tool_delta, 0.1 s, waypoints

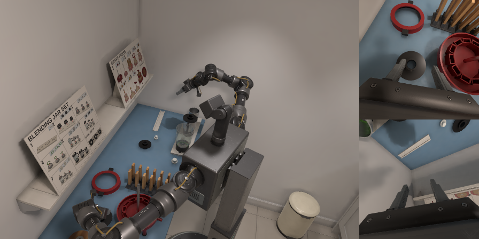R 111 1016 1675, -59 73 34, -50 0 -87, 56. L -262 1247 852, 13 78 61, 98 -1 -20, 68. Base. Camera 1364, 6 60 80, 99 -10 0

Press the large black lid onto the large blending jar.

R500500501499500501500 L456485532515512483500 B500500500
